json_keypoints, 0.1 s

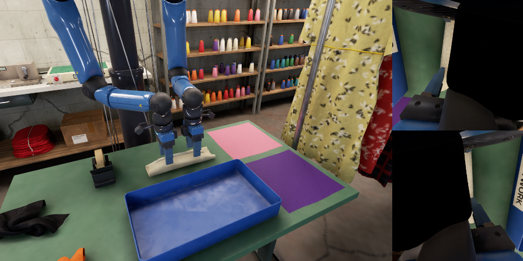R 405 33 46, 0 1 -100, 100 0 0, 60. L 406 149 46, 0 0 -100, -100 1 0, 60. Base. Camera 1084 -148 548, -79 36 -49, 42 91 -1
{"right": {"points": [405.0, 32.8, 165.7, 365.2, 33.4, 45.6, 445.3, 33.5, 45.8]}, "left": {"points": [405.8, 149.7, 165.9, 365.7, 149.7, 46.0, 445.5, 149.2, 45.8]}, "base": [0.0, 0.0, 0.000]}

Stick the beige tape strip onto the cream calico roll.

{"right": {"points": [397.2, 33.1, 165.1, 357.4, 33.8, 45.1, 437.5, 33.9, 45.2]}, "left": {"points": [398.3, 149.2, 165.2, 358.2, 149.0, 45.3, 438.1, 148.5, 45.1]}, "base": [-0.1, 0.0, 0.000]}
